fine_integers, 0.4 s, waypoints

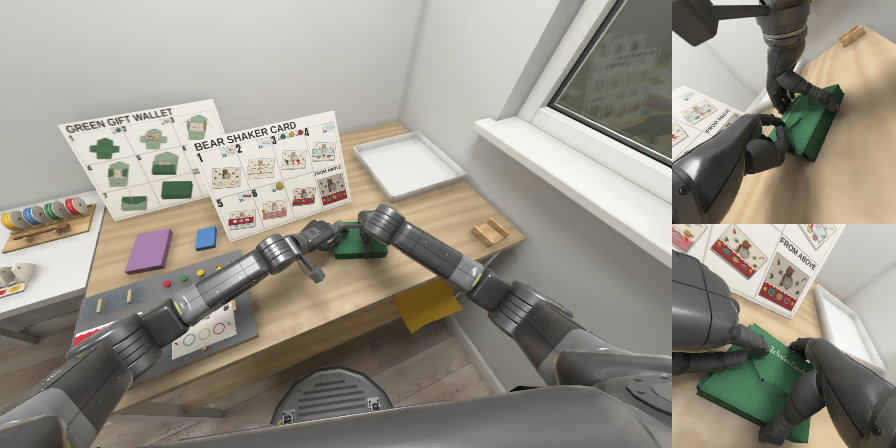R 497 -146 820, 0 -1 -100, 100 -7 0, 96, tips 15 -20 118, 21 113 120, 4 111 123, -12 112 119, -27 104 103. L 484 -42 818, 26 -26 -93, -64 67 -37, 0, tips 33 -78 94, 29 -110 122, 5 -40 64, -10 -37 58, -22 -37 54. Base. Head -7 50. Camera 73 -9 1429, 62 -7 -78, -12 -99 0
49743,-14590,82020,22974,21348,-25,9600,1504,-1955,11842,2099,11253,11968,380,11132,12326,-1221,11198,11888,-2744,10367,10257,48420,-4199,81818,-10992,27412,-5222,0,3287,-7801,9417,2857,-10978,12172,515,-4010,6361,-994,-3747,5843,-2217,-3742,5446,0,0,0,-1153,8789

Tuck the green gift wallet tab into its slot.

49877,-14523,81742,22980,21352,-34,9600,1403,-2405,11642,2101,11697,11727,380,11667,11883,-1221,11749,11538,-2794,11017,9807,48427,-4191,81791,-10999,27418,-5194,0,3294,-7778,9417,2902,-10942,12189,517,-4012,6352,-1002,-3752,5829,-2204,-3743,5446,-12,-4,0,-1152,8787
